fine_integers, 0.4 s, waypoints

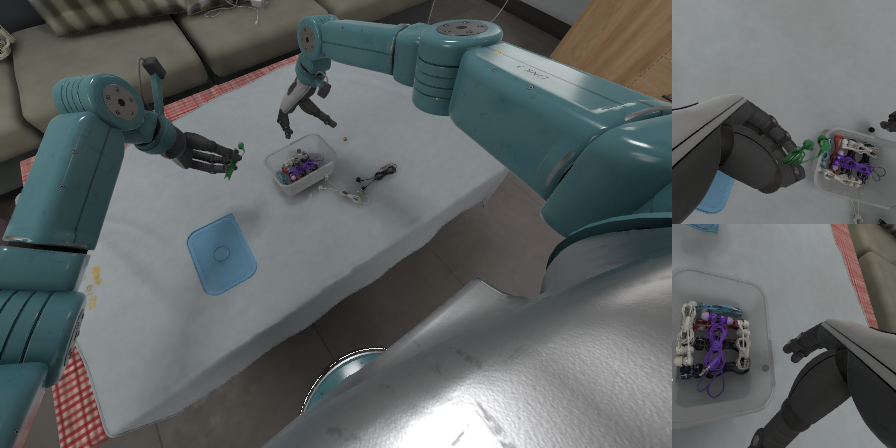R 745 -260 83, -18 -21 -96, 61 74 -27, 96, tips 14 -27 116, 21 104 125, 4 101 125. L 690 -48 154, -25 -76 -60, -47 -44 76, 12, tips 16 -31 124, 22 -60 125, 5 -56 125. Camera 273 -35 566, 36 -25 -90, -56 -83 0
74490,-26003,8342,-10199,-28406,3933,9600,1360,-2723,11630,2148,10411,12480,386,10113,12525,68984,-4761,15370,21042,-6888,-50,1212,1585,-3059,12448,2154,-5952,12488,477,-5591,12489

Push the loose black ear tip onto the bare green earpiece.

74384,-26198,6627,-10185,-28391,4104,9600,1312,-2873,11476,2144,10512,12413,392,10121,12520,68986,-4759,15374,21040,-6889,-50,0,1896,-4971,11841,2031,-4546,11923,405,-5277,12373
